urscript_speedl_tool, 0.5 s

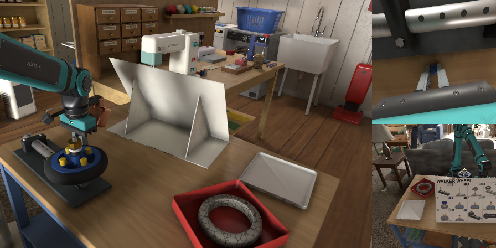R -299 475 713, 0 100 -1, -85 0 52, 17. Camera 488, 3 45 89, 100 -7 0

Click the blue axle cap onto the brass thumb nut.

speedl(in_tool([0.041, -0.049, -0.165, 0.00, 0.00, 0.00]), a=5)
rq_move(255)
